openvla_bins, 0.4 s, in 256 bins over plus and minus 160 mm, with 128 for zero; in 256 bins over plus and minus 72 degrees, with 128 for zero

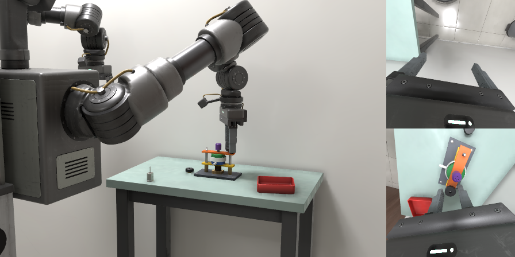R 112 56 1439, 0 99 16, -16 -16 97, 34. L -331 -95 1636, -1 99 16, -88 -8 48, 110. Base. Camera 379, 1 -99 -16

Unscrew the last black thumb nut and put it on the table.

127 128 128 128 214 142 68 128 128 128 128 128 128 255 128 128 128
